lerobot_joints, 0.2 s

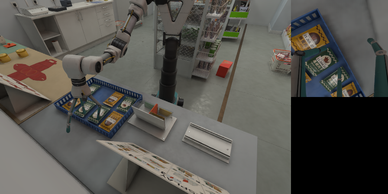R joints 43 18 -17 68 21 -94 80, 714 -349 59, 20 -3 -98, 30 -95 10, 135, tips 0 -56 199, 95 55 195, -48 28 200. Torso joints 417. Base. Camera 1068 84 617, -71 -21 -68, -26 97 -3
{"j1.pos": 43.0, "j2.pos": 17.6, "j3.pos": -17.0, "j4.pos": 68.0, "j5.pos": 21.3, "j6.pos": -94.3, "j7.pos": 80.0, "grip.pos": 77, "thumb_x.pos": 0.0, "thumb_y.pos": -55.9, "thumb_z.pos": 199.4, "index_x.pos": 95.1, "index_y.pos": 54.7, "index_z.pos": 194.6, "middle_x.pos": -48.3, "middle_y.pos": 27.9, "middle_z.pos": 199.6, "t1.pos": 417.0, "forward.pos": 0.0, "left.pos": 0.0, "turn_left.pos": 0.0}

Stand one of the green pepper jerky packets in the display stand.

{"j1.pos": 44.5, "j2.pos": 16.9, "j3.pos": -17.9, "j4.pos": 62.7, "j5.pos": 21.8, "j6.pos": -92.4, "j7.pos": 79.1, "grip.pos": 77, "thumb_x.pos": 0.0, "thumb_y.pos": -55.5, "thumb_z.pos": 199.6, "index_x.pos": 95.1, "index_y.pos": 54.6, "index_z.pos": 194.6, "middle_x.pos": -48.5, "middle_y.pos": 27.8, "middle_z.pos": 199.5, "t1.pos": 416.9, "forward.pos": 0.1, "left.pos": -0.2, "turn_left.pos": 0.0}
